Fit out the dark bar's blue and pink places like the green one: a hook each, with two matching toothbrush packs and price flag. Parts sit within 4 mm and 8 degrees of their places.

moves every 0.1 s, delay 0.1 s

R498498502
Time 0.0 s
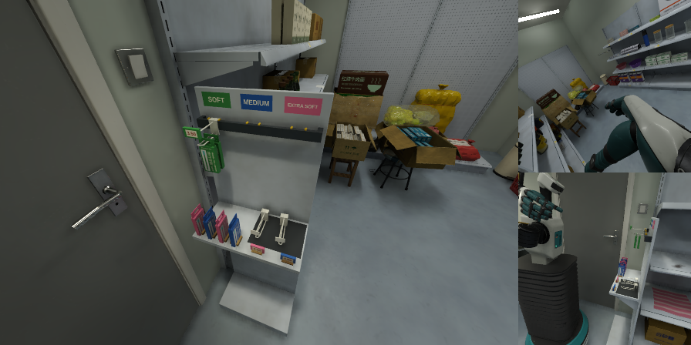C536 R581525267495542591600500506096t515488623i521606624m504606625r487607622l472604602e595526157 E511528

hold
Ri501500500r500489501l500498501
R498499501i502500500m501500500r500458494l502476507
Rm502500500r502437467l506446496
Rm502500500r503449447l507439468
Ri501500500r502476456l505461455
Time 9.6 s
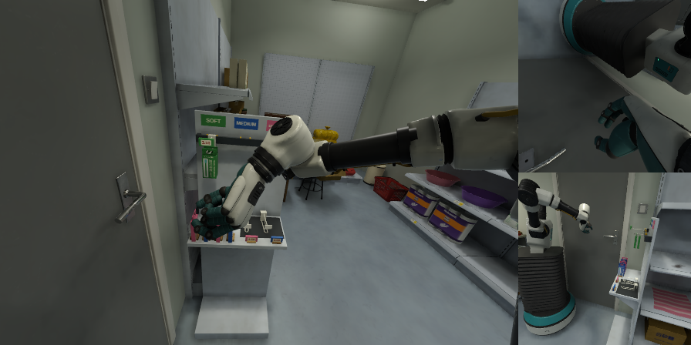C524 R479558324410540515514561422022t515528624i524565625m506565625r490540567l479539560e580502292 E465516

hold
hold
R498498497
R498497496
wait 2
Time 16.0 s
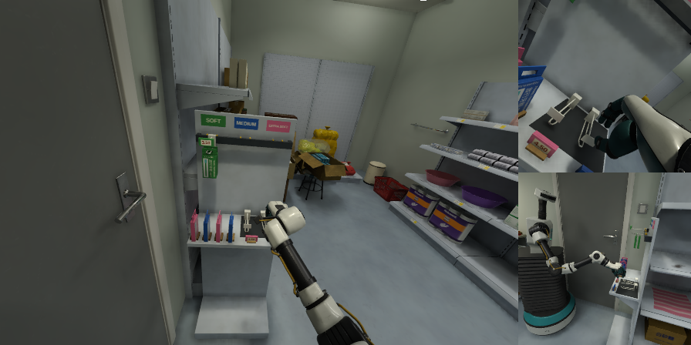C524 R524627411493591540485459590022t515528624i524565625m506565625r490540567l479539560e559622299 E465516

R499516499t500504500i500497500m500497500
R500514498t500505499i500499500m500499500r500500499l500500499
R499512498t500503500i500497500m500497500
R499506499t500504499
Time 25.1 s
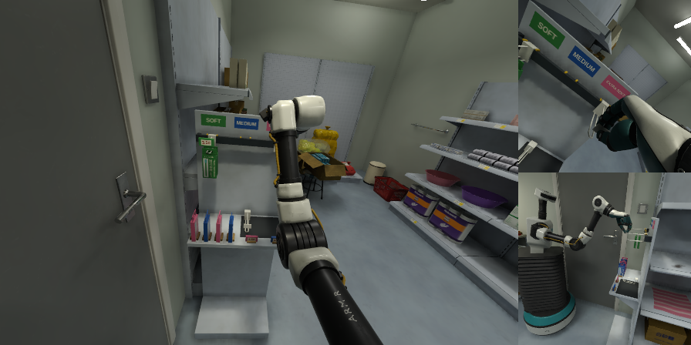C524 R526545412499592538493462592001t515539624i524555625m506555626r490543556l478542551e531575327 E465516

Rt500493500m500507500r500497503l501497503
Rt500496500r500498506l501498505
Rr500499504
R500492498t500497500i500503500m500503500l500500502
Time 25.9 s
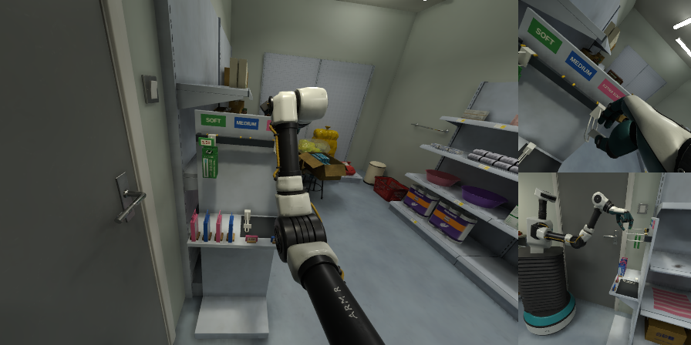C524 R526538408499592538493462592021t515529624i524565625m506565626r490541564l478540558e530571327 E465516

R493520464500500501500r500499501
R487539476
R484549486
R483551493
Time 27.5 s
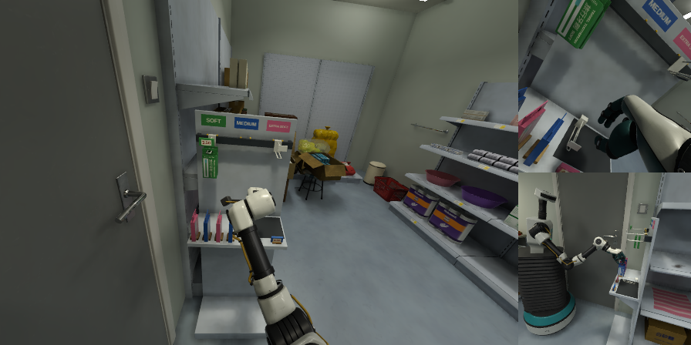C524 R502613405498592540495460592022t515528624i524565625m506566626r490540566l478539559e530622301 E465516

R496530510
R499518506
R500508502
hold
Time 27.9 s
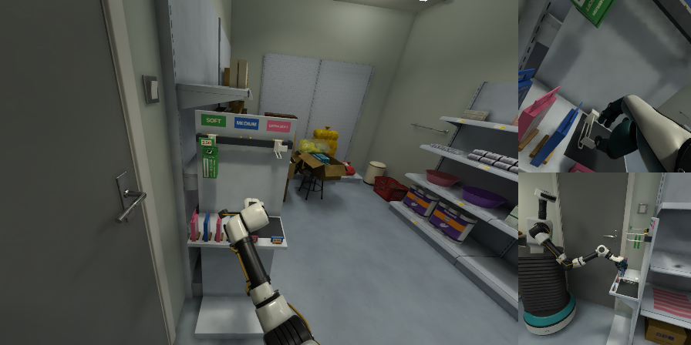C524 R501624409498592540495460591022t515528624i524565625m506565626r490540566l478539559e530623299 E465516

hold
R500506499
R501514499501500500500
R501518499
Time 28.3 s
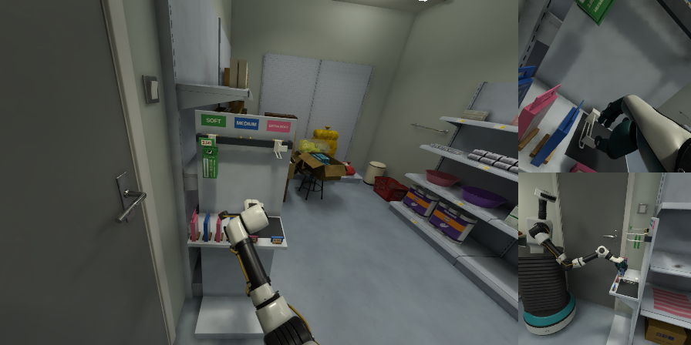C524 R501627409498591540495460591022t515528624i524565625m506565626r490540566l478539559e531624298 E465516

R500515499t500503500i500497500m500496500
R500514499t500504499i499498499m500497499l501500500
R500513498t500503500i500497500m500497500
R500507499t500504499i500498500m500498499
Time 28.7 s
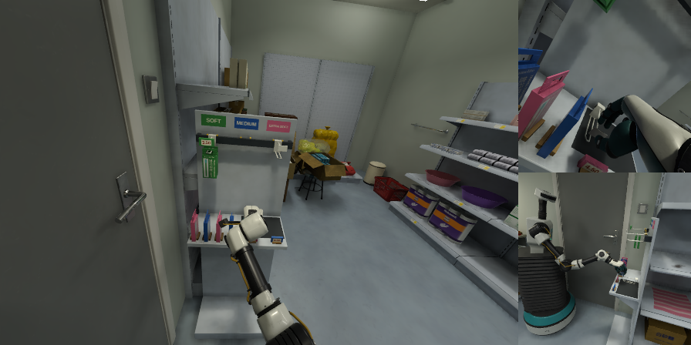C524 R501634409498591541495459591017t515531624i523563625m506563625r490540566l479539559e532626296 E465516

Rt500500501i500499500m500499500
Rt500503499i500499499m500497499
Rt500502500i500496500m500496500
Rt500504501i500497501
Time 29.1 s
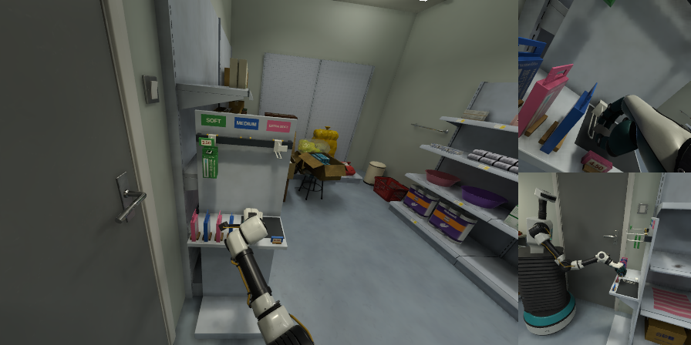C524 R501636410498591541495459591012t515533624i524561625m506560625r490540566l479539559e532626296 E465516

Rt500502501i500497501m500497501
Rt500503500i500495500m500496500
Rt500505500i500494500m500496501
Rt500505500i500494500m500495500
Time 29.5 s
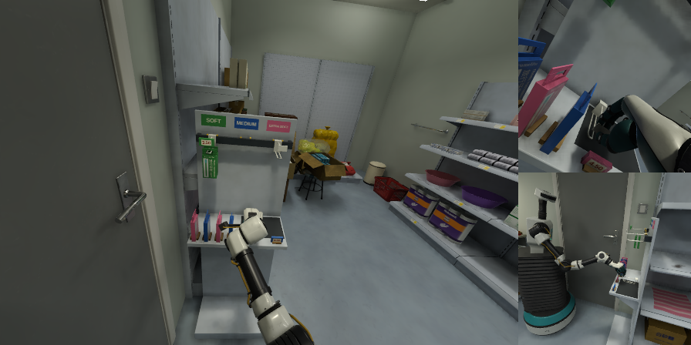C524 R501635410498591541495459591004t515537624i524556626m506556625r490540566l479539559e532626296 E465516

Rt500504500i500495500m500495500
Rt500503499i499497499m500498499
Rt501509496i498495497m500497497r500500498l500500499
Rt502515494i498493496m500495496r500500497l500500497
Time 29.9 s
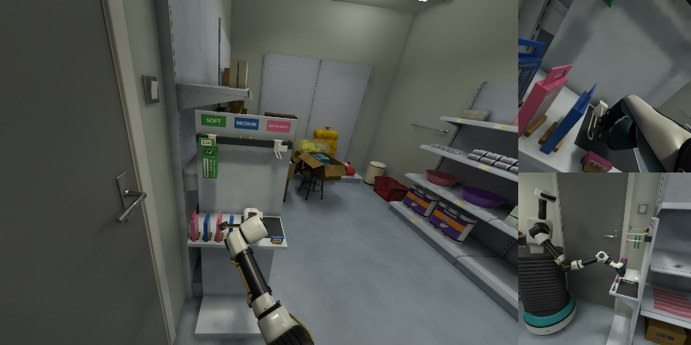C524 R501635410498591541495459591000t515538625i524552626m506553626r490540566l479539559e532626296 E465516

Rt502516494m499494496
Rm499492496r500500497l501500497
Ri498493497r500500497l501501498
Rl501501498
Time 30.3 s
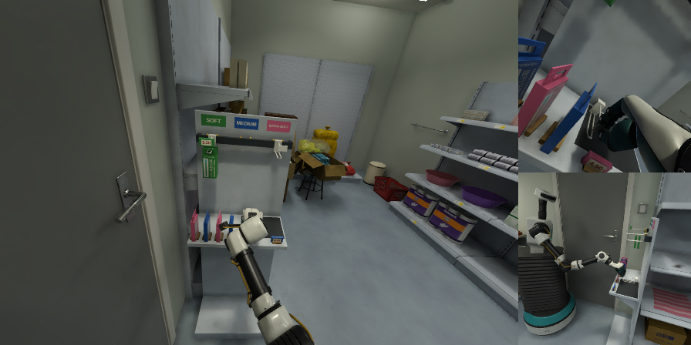C524 R501636410498591541495459591000t515540624i524553625m506554625r490540562l479539556e532626296 E465516

Rr500500497l500500498
hold
R500492497r500501497l500500498
R500481496
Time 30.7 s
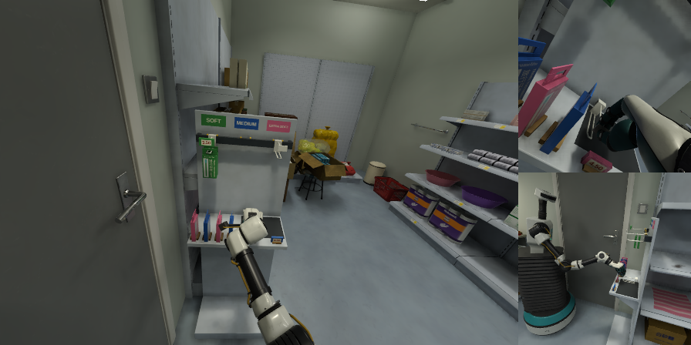C524 R501634409498591541495459591000t515540624i524553625m506554625r490541558l479540553e532626296 E465516

R500470494
R499463493r499501499l500501499
R498458491
R497451488500501499500
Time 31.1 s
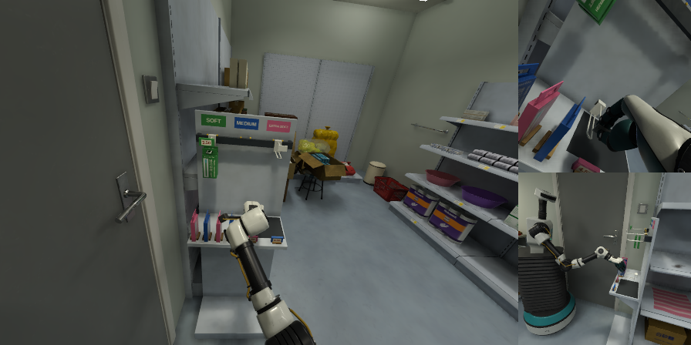C524 R501621407498591541495459591000t515540624i524553625m506554625r490542557l479541552e530624299 E465516

R495446486r500501499l500501499
R494444486501501499500
R495444487
R495444487500501499500
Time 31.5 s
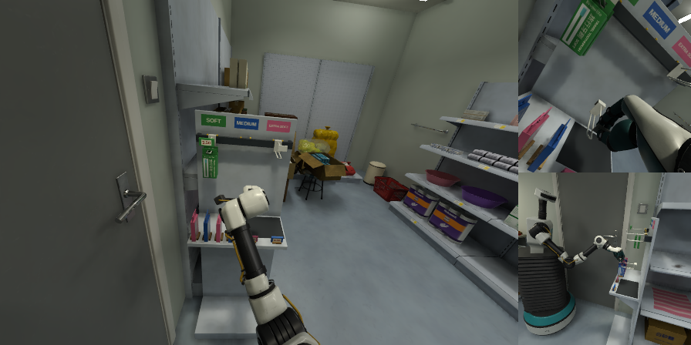C524 R499600402499591542496458591000t515540624i524553625m506554625r490542556l478542551e524618303 E465516

R495445489
R494445492501501500500
R494446494501501500500
R495448496500501499500
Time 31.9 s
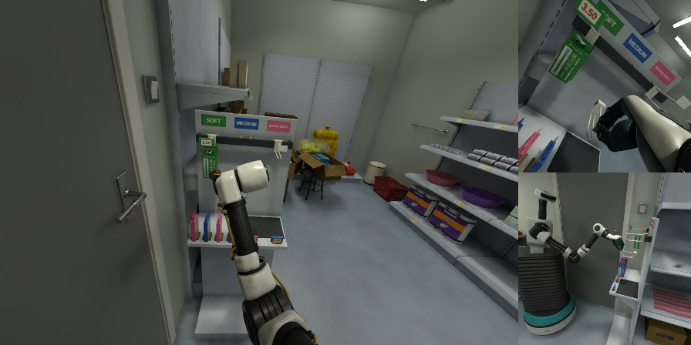C524 R497578399500591542497458591000t515540624i524553625m506554625r490542556l478542551e515606310 E465516

R495449498500501499500
R495450500
R494450502501501499500
R495451503
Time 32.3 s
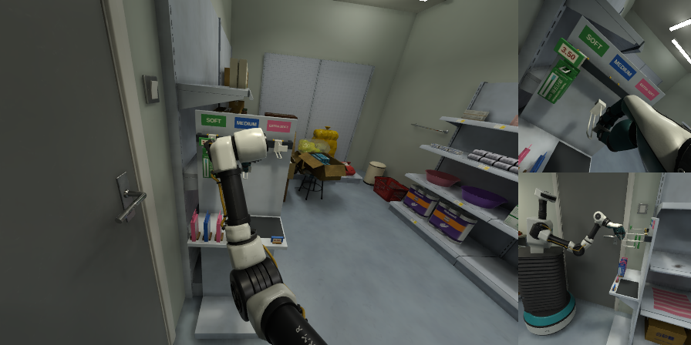C524 R495558399502591542498458591000t515540624i524553625m506554625r490542556l478542551e507590315 E465516

R494452503
R495453504501501500500
R496460507
R497471512
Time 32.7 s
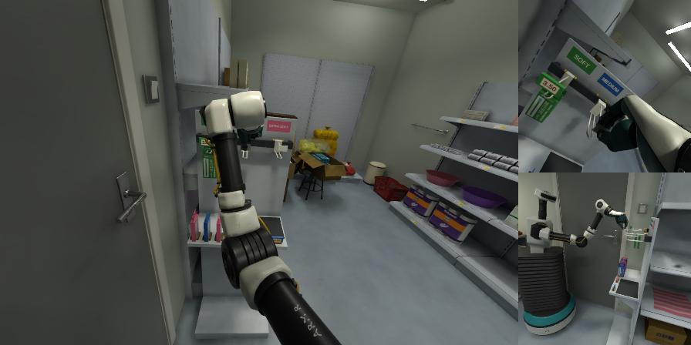C524 R493539403503591542499458591000t515540624i524553625m506554625r490542556l478542551e503573318 E465516

R498483511501500500500
R499492506
hold
hold
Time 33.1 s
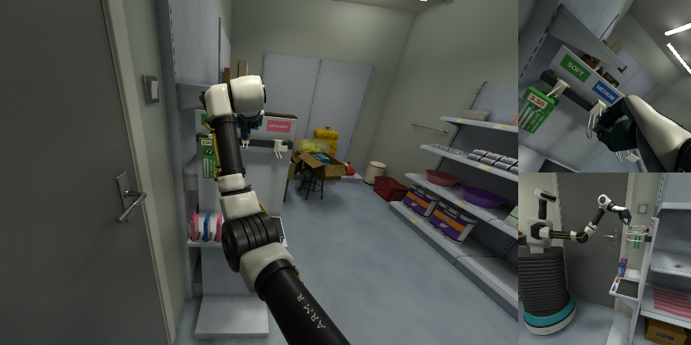C524 R493537405503590543499457590000t515540624i524553625m506554625r490542556l478542551e503567319 E465516

hold
hold
R500497503499499500500
R499496508497499499500
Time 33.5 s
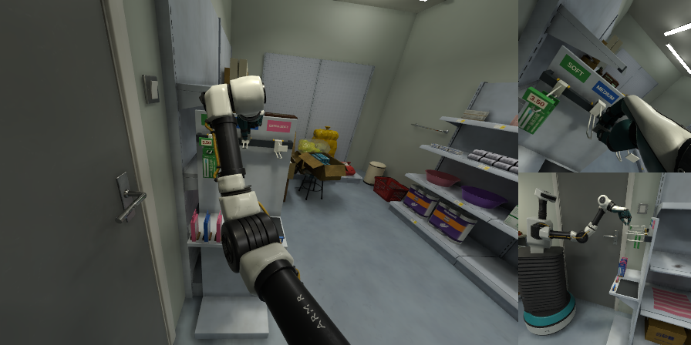C524 R493536406503591542498458591000t515540624i524553625m506554625r490542556l478542551e503567319 E465516

R500497509497499499500
R500500507498499500500
R500502505498500500500
R499501503498500500500
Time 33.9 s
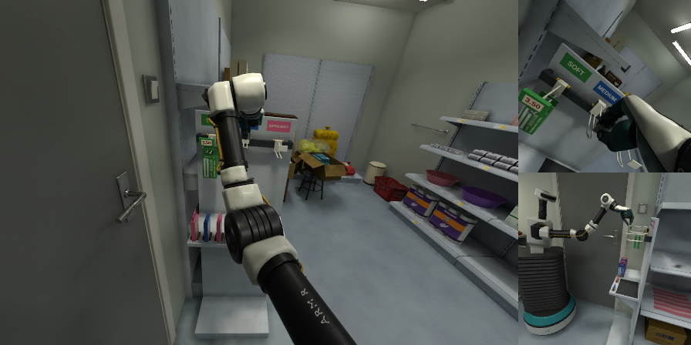C524 R493537410503592538497462592000t515540624i524553625m506554625r490542556l478542551e504562320 E465516

R499499502497500500500
R499499501497500500500
R500501500
R500504498
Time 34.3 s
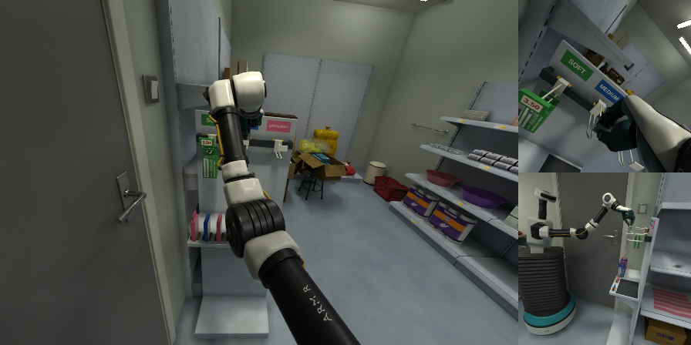C524 R492538411503594535497466594000t515540624i524553625m506554625r490542556l478542551e505560320 E465516

R500507498
R500508497501500500500
R500509497502500500500
R500508497
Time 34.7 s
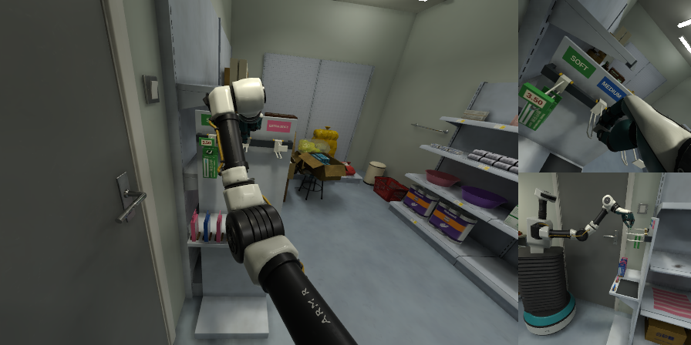C524 R493542410503593536497464593000t515540624i524552625m506553625r490542556l478542551e505565320 E465516

R500507497502500500500
R500505497503500500500
hold
hold
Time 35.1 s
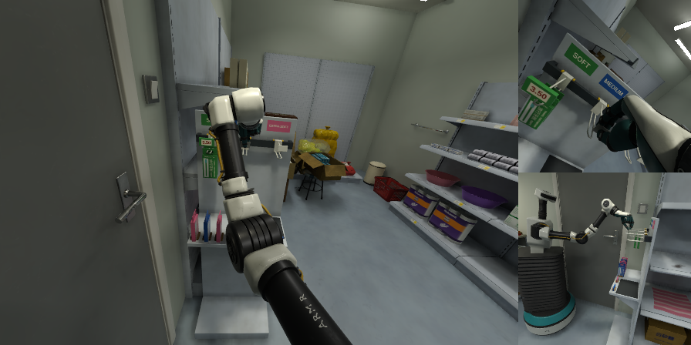C524 R493545410503592539497462592000t515540624i524552625m506553625r490542556l478542551e505570320 E465516

R499498498
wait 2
Rt501507498i499497499m500496498
Rt500501500i500499500m500499500
Rt500498500i500502500m500502500
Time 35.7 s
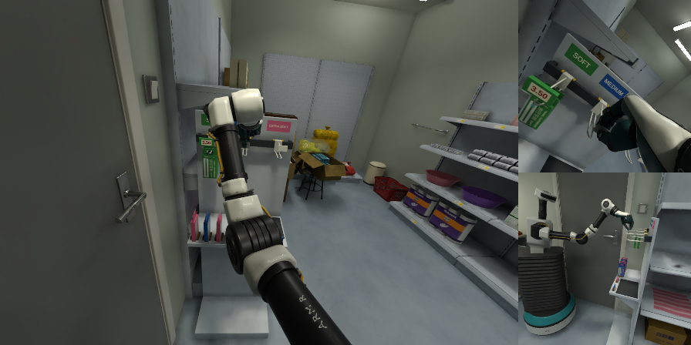C524 R492545410503592538497462592000t515539624i524553625m507554625r490542556l478542551e505570320 E465516

Rt500496500i500504500m500504500
Rt500493500i501509500m500508500r500499502l500499501
Rt500493500i500508500m500507500r500497503l501497503
Rt500496500i500505500m500504500r500499506l500499504
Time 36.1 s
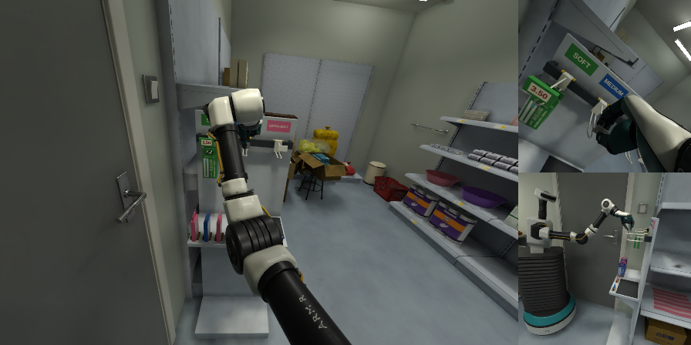C524 R492545410503592538497462592013t515533624i524561625m507561625r490541558l478541552e505570320 E465516

Rr500499504l500499503
R500492498t500498500i500502500m500503500r500500503l500501504
R500481497r500500502l501499504
R500476487t500488500i500511500m500511500r500500502l501499504
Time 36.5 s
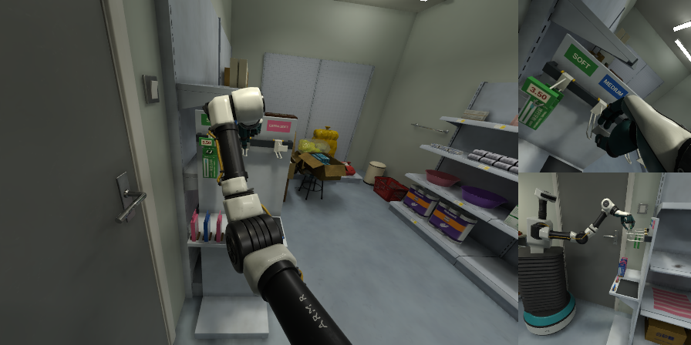C524 R493542410503592538497462592018t515531624i524563625m507564625r490540562l478540557e505567320 E465516

R501480470t500477500i500522500m500522500r500500502
R500495458499499503500t500473500i500527500m500526500r500500502
R499513457497498508500r500500502
R499529464496497513500
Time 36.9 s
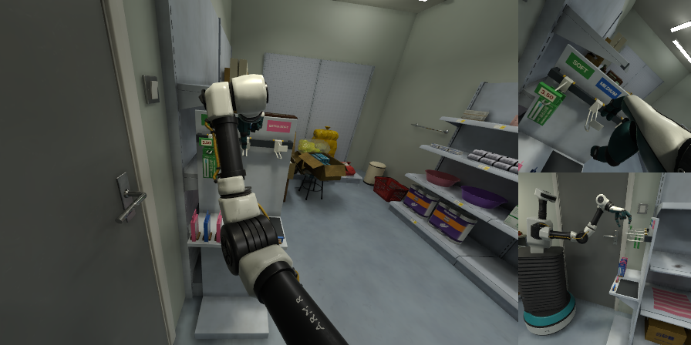C524 R493540397498593538498462593070t515505625i524590626m507590625r490540565l479539559e503573318 E465516

R498539474495497516500
R497543480494496517500
R496544482493496518500
R496545482494496518500
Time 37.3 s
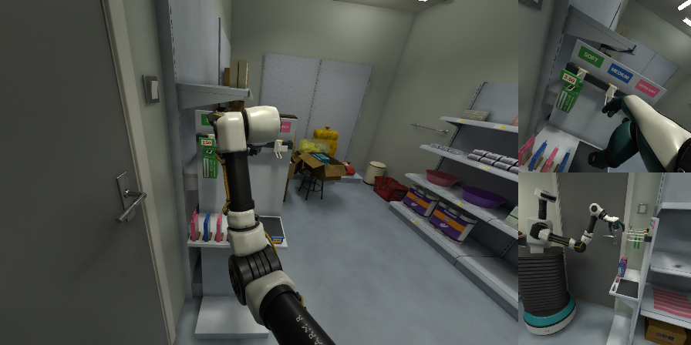C524 R490557387474592530501469595076t515501624i524592625m507592625r490540566l479539559e510592316 E465516

R497545485494496518500
R499544490494496518500
R501544495494496518500
R502545499495496518500
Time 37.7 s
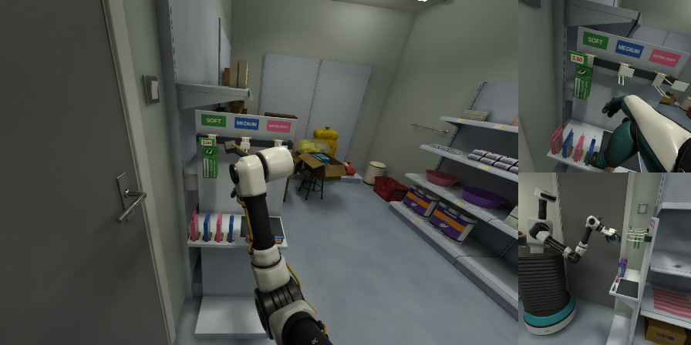C524 R489576383450584521503477597076t515501624i524592625m507592625r490540566l479539559e529610311 E465516

R503545502495496518500
R505545506494495518500
R507545511494495518500
R508546516495496519500
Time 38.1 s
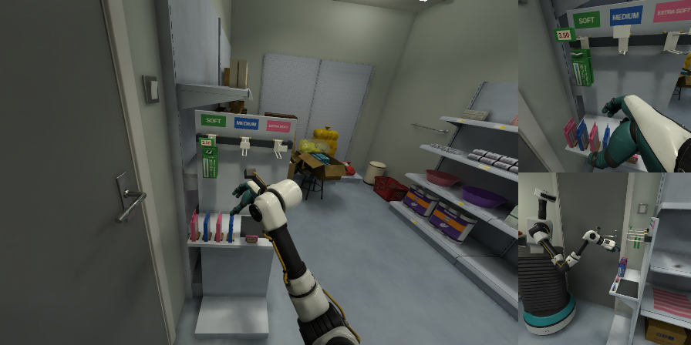C524 R490595385430571511501486599076t515501624i524592625m507592625r490540566l479539559e555619304 E465516

R509545520495497519500
R511546523495497518500
R513546526495496518500
R513545527496497518500
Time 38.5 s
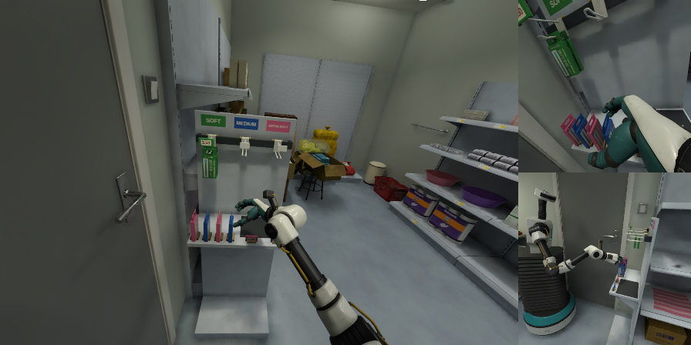C524 R493613394414551501498494600076t515501624i524592625m507592625r490540566l479539559e568619299 E465516

R513543527496498517500
R511537523496498514500
R508527518497498511500
R505516510499499507500
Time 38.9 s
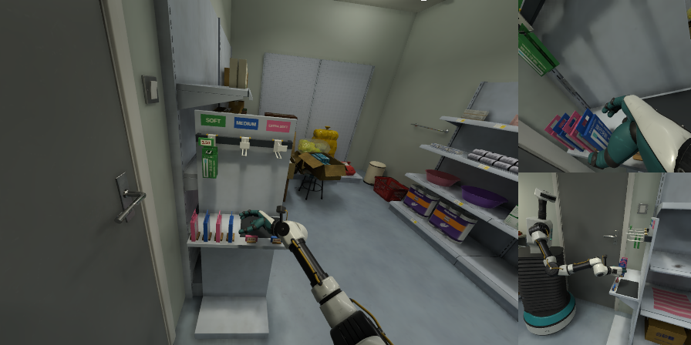C524 R496629403405532494494500600076t515501624i524592625m507592625r490540566l479539559e565616302 E465516

R503506504
R501500500500501501500
R500497499500501500500
hold
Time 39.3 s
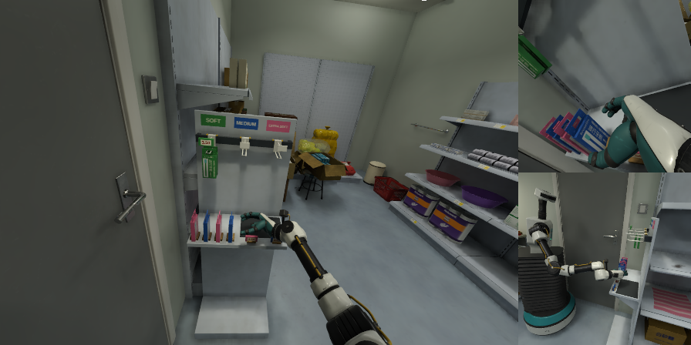C524 R497630404404529495494500600076t515501624i524592625m507592625r490540566l479539559e565616303 E465516

hold
R491501499
R482504498
R477505498
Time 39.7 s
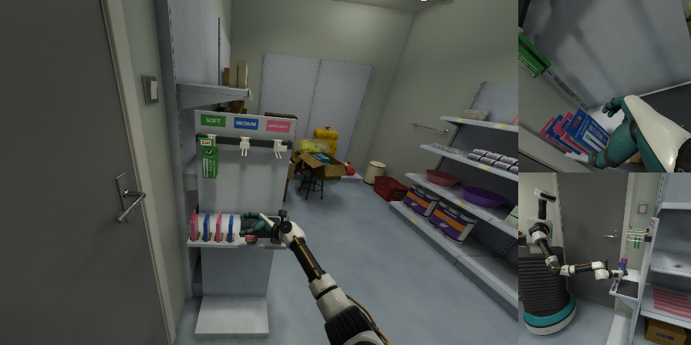C524 R494632404404529495495500600076t515501624i524592625m507592625r490540566l479539559e561617303 E465516

R479504498t500501500
R482503498t500506500i500497500m500497500
R485502497t500504500i500496500
R491500498t500506500m500497500
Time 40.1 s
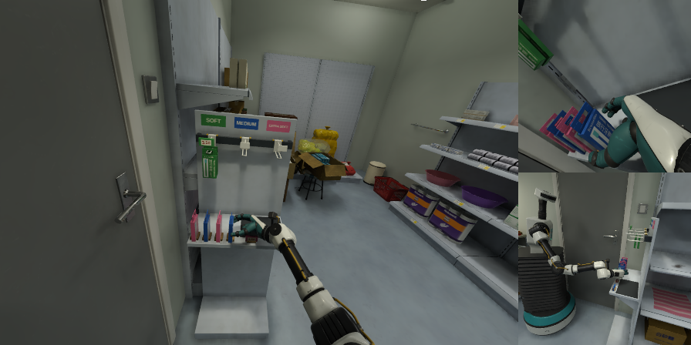C524 R486634404404529495495500600070t515505624i524590625m507590625r490540566l479539559e555619303 E465516

Rt500499500i500499500
Rt500499500
R500498498t500505500i500495500m500495500
Rt500505500
Rt500505500i500495500m500495500
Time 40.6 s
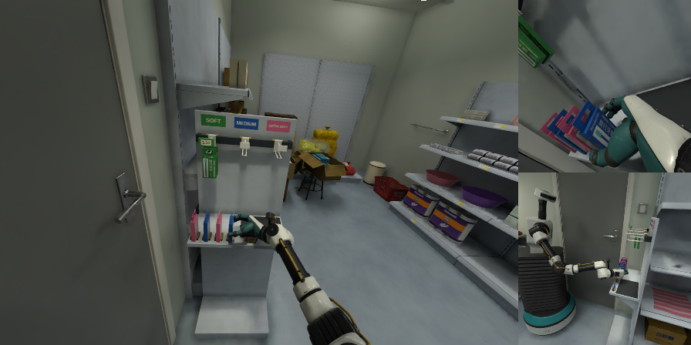C524 R485634404404529495495500600064t515508624i524586625m507586625r490540566l479539559e554619303 E465516

Rt500505500i500495500m500495500
Ri500495500m500495500
Rt500504500i500495500m500495500
Rt500499500i500499500m500498500
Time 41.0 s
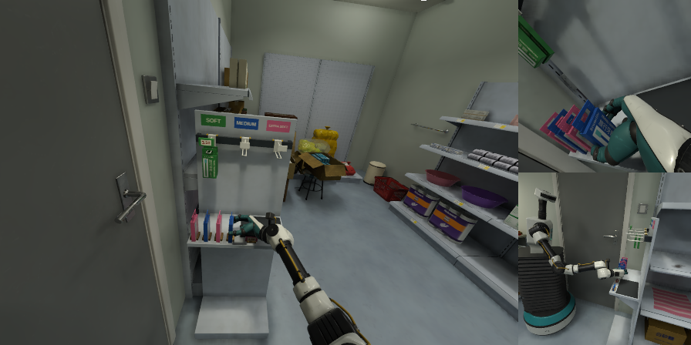C524 R485634404404529495495500600053t515512624i524581625m506581625r490540566l479539559e554619303 E465516

Rt500505500i500498500
Rt501511499i499496500m500496499r500500497l500500498
Rt501516498i499494499m500494498l501500497
Rr500500497
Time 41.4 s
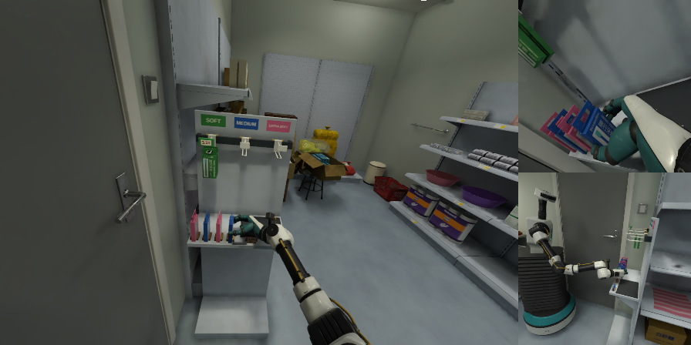C524 R485634404404529495495500600051t515514624i524580625m507580625r490540564l479539558e554619303 E465516

Rt501515498i500491499m500492498r500500497l501501497
Rr500500497
Rl500500498
Ri499492499m499492499r500500497l500500498
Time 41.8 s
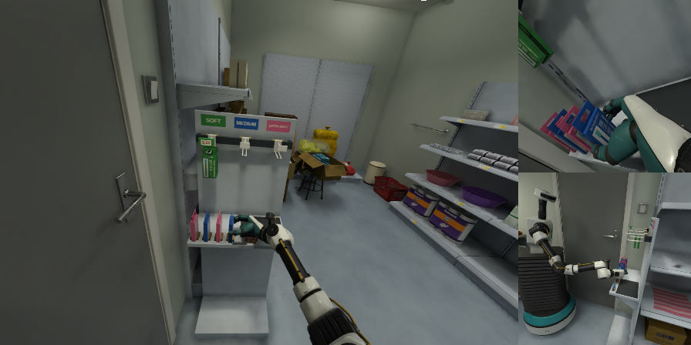C524 R485634404404529495495500600050t515514624i524579625m507579625r490540560l479540554e554619303 E465516

hold
R500491498r500501497l500501498
R500480498
R501470498500504499500
R501465497500510499500t500515498r499501499l500501499
